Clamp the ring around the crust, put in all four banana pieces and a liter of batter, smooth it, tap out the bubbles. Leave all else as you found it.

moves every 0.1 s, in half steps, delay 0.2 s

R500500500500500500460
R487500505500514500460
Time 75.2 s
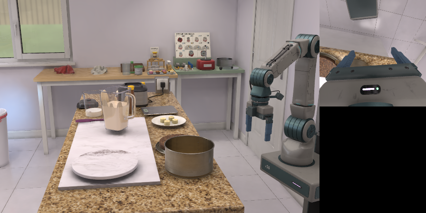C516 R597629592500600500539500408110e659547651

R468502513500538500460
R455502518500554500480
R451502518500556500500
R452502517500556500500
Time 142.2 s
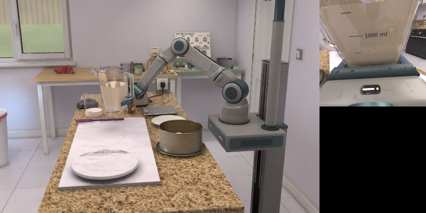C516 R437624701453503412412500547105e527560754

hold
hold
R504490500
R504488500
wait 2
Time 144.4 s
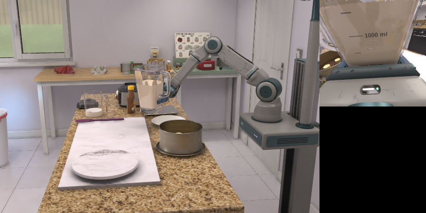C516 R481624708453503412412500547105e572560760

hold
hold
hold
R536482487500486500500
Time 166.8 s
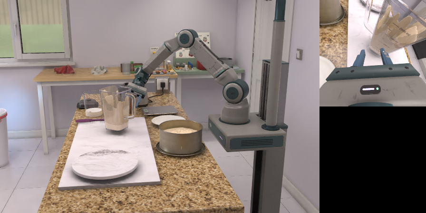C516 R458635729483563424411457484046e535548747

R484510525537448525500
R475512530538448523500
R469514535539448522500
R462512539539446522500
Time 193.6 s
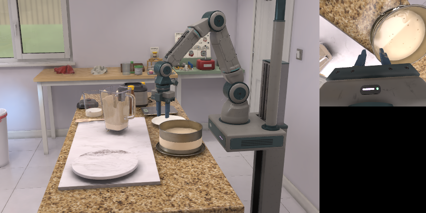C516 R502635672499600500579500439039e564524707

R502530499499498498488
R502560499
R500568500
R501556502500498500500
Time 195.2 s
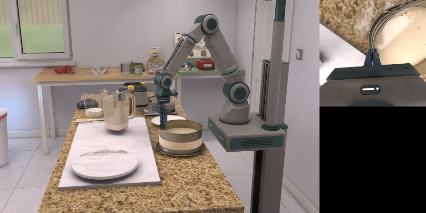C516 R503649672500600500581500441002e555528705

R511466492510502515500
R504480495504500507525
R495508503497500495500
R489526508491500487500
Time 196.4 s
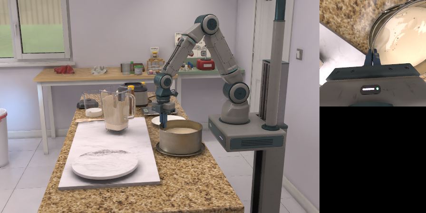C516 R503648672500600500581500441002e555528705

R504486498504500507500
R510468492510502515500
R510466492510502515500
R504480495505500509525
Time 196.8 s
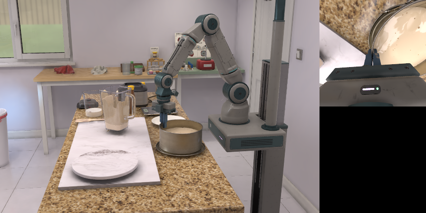C516 R504646671497600503580505441003e559526704

R495508503497500495500
R489526508491500487500
R490528508492500489500
hold
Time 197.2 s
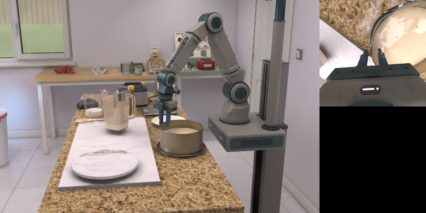C516 R503647671498600502580502441028e557527704

R501502502
R501498502500500500472
hold
R500500500
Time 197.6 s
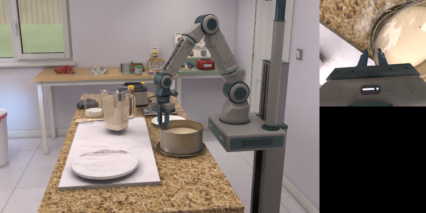C516 R503648672500600500580500441028e555528705

hold
hold
R503486496504502507500
R510468492510502515500
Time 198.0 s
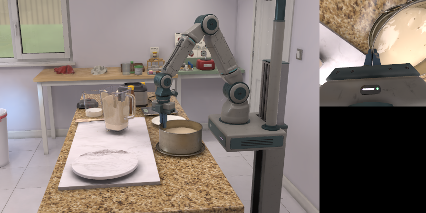C516 R503648672500600500581500441002e555528705

R511466492510500515500
R506480494505500509525
R495508503497500495500
R489528508491500487500
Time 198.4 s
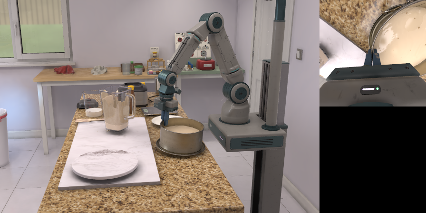C516 R504644671493600505580508441017e561525703

R489528508492500489500
R495512503495500496500
hold
hold
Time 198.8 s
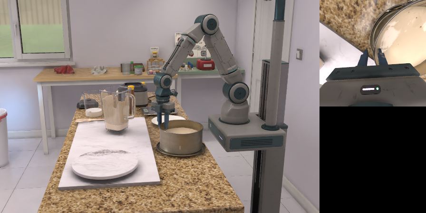C516 R503648672500600500580500441028e555528705

R499500503500500500472
hold
hold
hold
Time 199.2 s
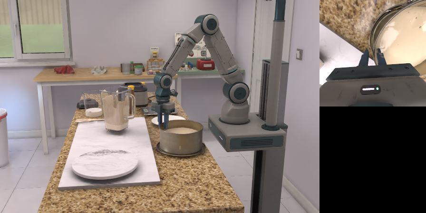C516 R503648672500600500581500441002e555528705

R498498501
R503484496506502506500
R510468492510502515500
R510466492510500515500
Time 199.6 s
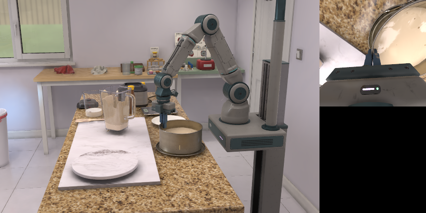C516 R503648672499600501580501441003e556527704

R504480495505500509525
R495508503495500496500
R489528508491500487500
R489528508492500489500
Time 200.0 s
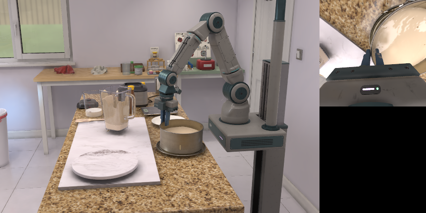C516 R504645671495600504580506441028e560526703

R495512503
R503500501499500498500
hold
hold
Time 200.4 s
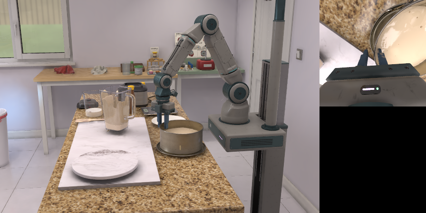C516 R503648672500600500580500441028e555528705

R500502500500500500472
hold
R500500500
hold
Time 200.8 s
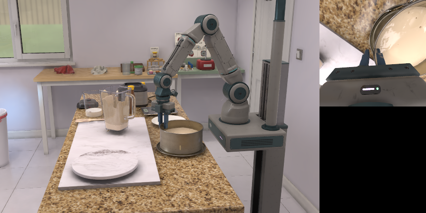C516 R503649671500600500581499441002e555528705

R496498502
R502484499506502506500
R508466493510502515500
R508464493510500515500
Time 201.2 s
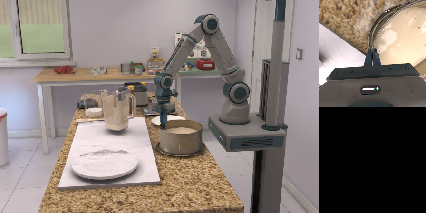C516 R504647671498600502580503441003e556527704

R503478496505500509525
R493508504495502496500
R487526509491500487500
R491528509492500489500
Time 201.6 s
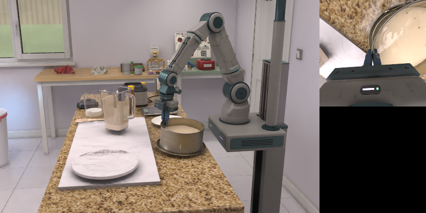C516 R504646671496600503580505440028e560526703

hold
R502502499499500498500
hold
hold
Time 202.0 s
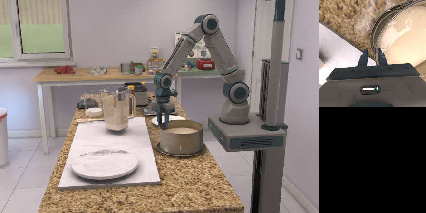C516 R503648672500600500580500440028e555528704

R501500502500500500472
hold
hold
R495500503
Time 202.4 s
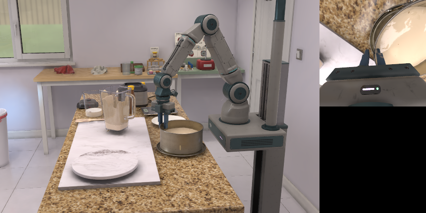C516 R503648671500600500581500441002e555528704

R495498503
R502484499504502507500
R506468494510502515500
R507464492510500515500
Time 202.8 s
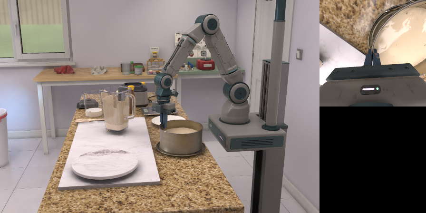C516 R503648672499600501581501441003e557527704

R503478496505500509525
R494506506495500496500
R488528511491500487500
R490530508492500489500
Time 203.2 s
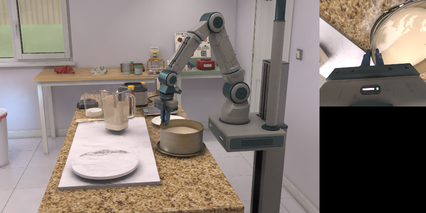C516 R504645671495600504580506441028e560525703

R495514503
R503502501499500498500
hold
hold
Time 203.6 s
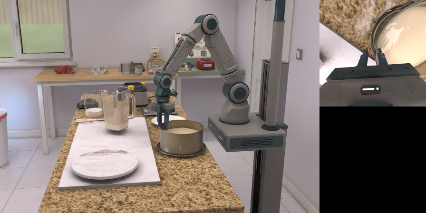C516 R503648672500600500581500441028e555528704

R500500500
hold
hold
hold
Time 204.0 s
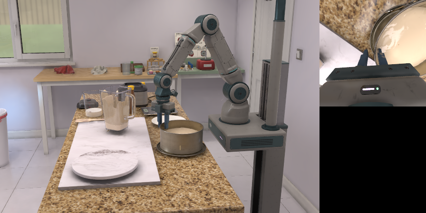C516 R503649672500600500581500441028e555528704

hold
hold
hold
R503500496500500500472
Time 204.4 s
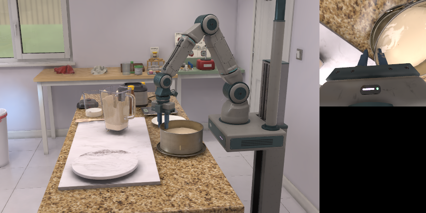C516 R503649672500600500581500441028e555528704

R506496494501500502500
R511480492507500508500
R510466490510500515500
R510468490509500513500
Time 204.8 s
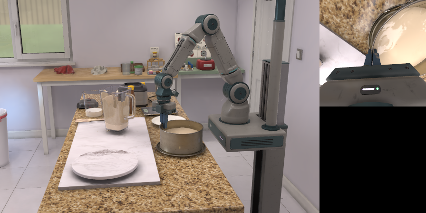C516 R504648671499600502581502441002e557527704

R504486495503502505525
R493512504494500494500
R487528509491500487500
R490526508492500489500
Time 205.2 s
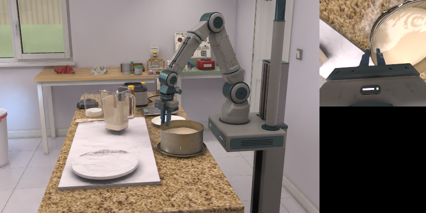C516 R504646670497600502580504441028e560526703

hold
R503500501
hold
R498500501500500500472
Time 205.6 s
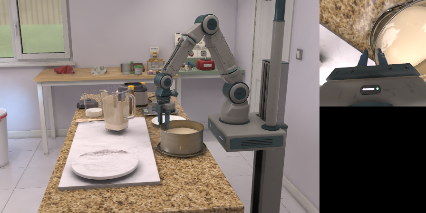C516 R503648671500600500580500441028e556527704

hold
hold
hold
R502490499503502505500
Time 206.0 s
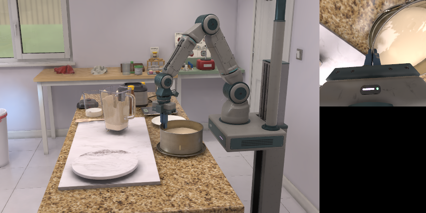C516 R504648671500600500581500441002e556527704

R508472493509502513500
R511464492510502515500
R506474494
R498498501499500498525
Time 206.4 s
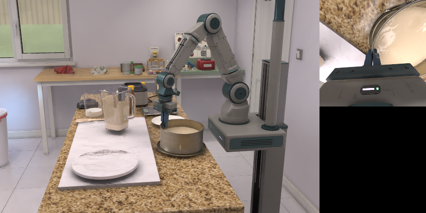C516 R505645670494600504580507441003e561525702

R488522507492500489500
R489524508492502489500
R494516506494500494500
R500504500499500498500
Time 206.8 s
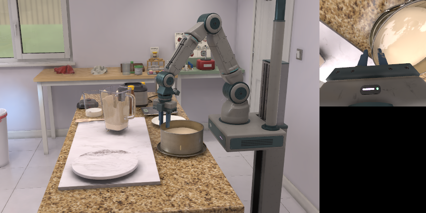C516 R503648671500600501580501440028e556527704

hold
hold
hold
R501500502
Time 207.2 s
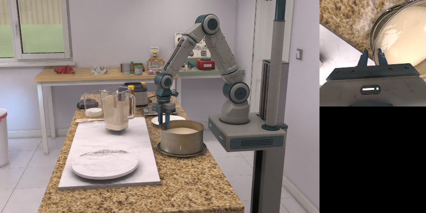C516 R503648671500600500580500440028e556527704

R501494502500500500512
R498466501
R498436501500500500540
R494420506500500500540
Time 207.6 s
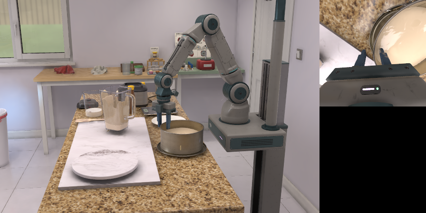C516 R503644671500600500580500440054e558527704

R485416510500500500540
R477414517500500500530
R474418519
R483448514
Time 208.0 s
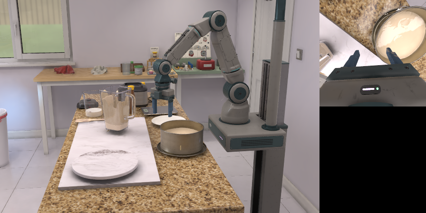C516 R500628673500600500580500441109e567523708

hold
hold
hold
R500500500
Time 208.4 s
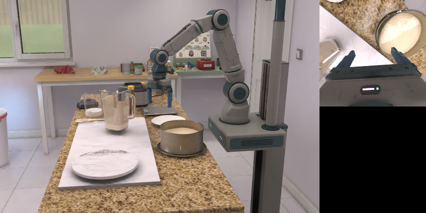C516 R498621675500600500580500440110e569522709

hold
hold
hold
hold
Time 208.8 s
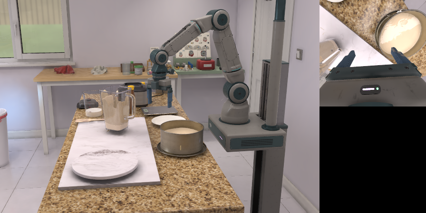C516 R498621675500600500580500440110e568522709

hold
hold
hold
hold
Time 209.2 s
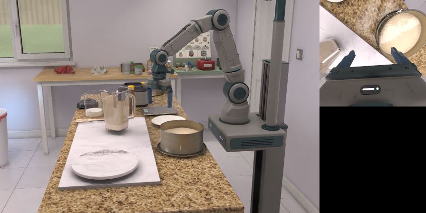C516 R498621675500600500580500440110e568522709

hold
hold
hold
hold
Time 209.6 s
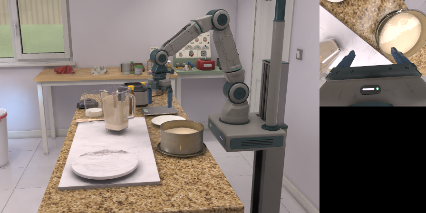C516 R498621675500600500580500440110e568522709

hold
hold
hold
hold
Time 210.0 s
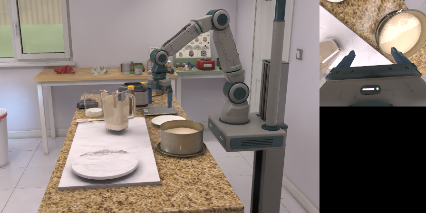C516 R498621675500600500580500440110e568522709

done
